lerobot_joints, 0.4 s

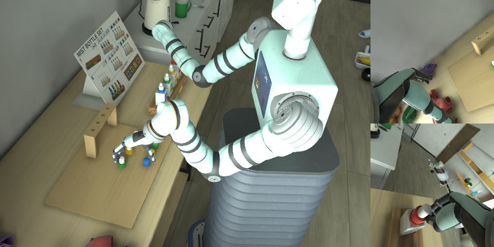R joints 37 12 60 81 -9 -140 136, 313 -585 934, 0 0 -100, -87 -49 0, 0, tips 13 37 101, 19 45 104, 5 41 102. L joints 38 -10 16 125 60 -165 61, 454 214 1104, 0 0 -100, -100 0 0, 81, tips 13 10 103, 18 -89 104, 3 -89 105. Torso joints 346. Base. Camera 390 990 1926, -7 -75 -66, -100 2 7
{"right_j1.pos": 37.4, "right_j2.pos": 11.8, "right_j3.pos": 60.3, "right_j4.pos": 81.3, "right_j5.pos": -8.5, "right_j6.pos": -139.8, "right_j7.pos": 136.0, "right_grip.pos": 0, "right_thumb_x.pos": 13.4, "right_thumb_y.pos": 37.4, "right_thumb_z.pos": 100.5, "right_index_x.pos": 18.6, "right_index_y.pos": 45.1, "right_index_z.pos": 103.9, "right_middle_x.pos": 4.6, "right_middle_y.pos": 41.3, "right_middle_z.pos": 102.4, "left_j1.pos": 38.3, "left_j2.pos": -10.2, "left_j3.pos": 16.3, "left_j4.pos": 124.9, "left_j5.pos": 60.1, "left_j6.pos": -164.6, "left_j7.pos": 61.1, "left_grip.pos": 100, "left_thumb_x.pos": 12.8, "left_thumb_y.pos": 10.3, "left_thumb_z.pos": 103.3, "left_index_x.pos": 17.8, "left_index_y.pos": -89.0, "left_index_z.pos": 104.3, "left_middle_x.pos": 3.5, "left_middle_y.pos": -89.5, "left_middle_z.pos": 105.3, "t1.pos": 345.8, "forward.pos": 0.0, "left.pos": 0.0, "turn_left.pos": 0.0}

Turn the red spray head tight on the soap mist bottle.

{"right_j1.pos": 37.6, "right_j2.pos": 11.9, "right_j3.pos": 60.2, "right_j4.pos": 80.9, "right_j5.pos": -8.5, "right_j6.pos": -139.8, "right_j7.pos": 136.0, "right_grip.pos": 37, "right_thumb_x.pos": 12.5, "right_thumb_y.pos": 13.9, "right_thumb_z.pos": 105.0, "right_index_x.pos": 20.7, "right_index_y.pos": 63.7, "right_index_z.pos": 105.4, "right_middle_x.pos": 5.6, "right_middle_y.pos": 62.1, "right_middle_z.pos": 105.7, "left_j1.pos": 38.3, "left_j2.pos": -10.1, "left_j3.pos": 16.2, "left_j4.pos": 124.9, "left_j5.pos": 60.1, "left_j6.pos": -164.5, "left_j7.pos": 61.1, "left_grip.pos": 100, "left_thumb_x.pos": 12.8, "left_thumb_y.pos": 10.3, "left_thumb_z.pos": 103.3, "left_index_x.pos": 17.8, "left_index_y.pos": -89.0, "left_index_z.pos": 104.3, "left_middle_x.pos": 3.5, "left_middle_y.pos": -89.5, "left_middle_z.pos": 105.3, "t1.pos": 345.8, "forward.pos": 0.1, "left.pos": 0.0, "turn_left.pos": 0.0}
